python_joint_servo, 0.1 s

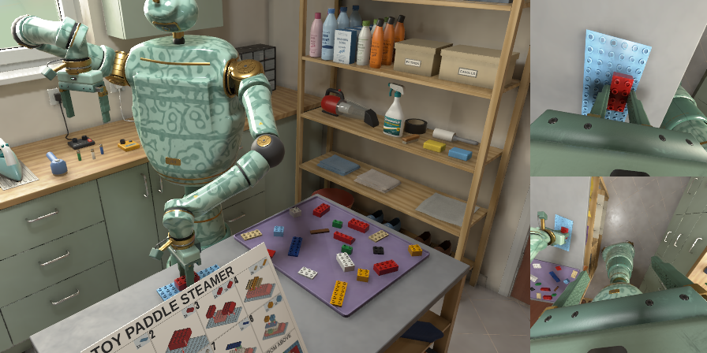R joints 126 25 -99 99 -96 111 -144, 402 -84 446, 0 0 -100, 0 -100 0, 110. L joints 67 34 -94 76 95 -80 34, 482 224 29, -1 0 -100, -57 -82 0, 31. Torso joints 449. Base. Camera 1313 772 838, -83 -31 -45, -35 94 -1
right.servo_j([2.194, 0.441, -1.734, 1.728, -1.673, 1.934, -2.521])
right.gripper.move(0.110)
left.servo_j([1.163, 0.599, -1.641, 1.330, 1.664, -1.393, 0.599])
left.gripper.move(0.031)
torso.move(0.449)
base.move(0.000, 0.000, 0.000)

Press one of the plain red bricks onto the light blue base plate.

right.servo_j([2.192, 0.437, -1.737, 1.719, -1.674, 1.934, -2.527])
left.servo_j([1.148, 0.585, -1.639, 1.299, 1.654, -1.375, 0.579])
left.gripper.move(0.021)
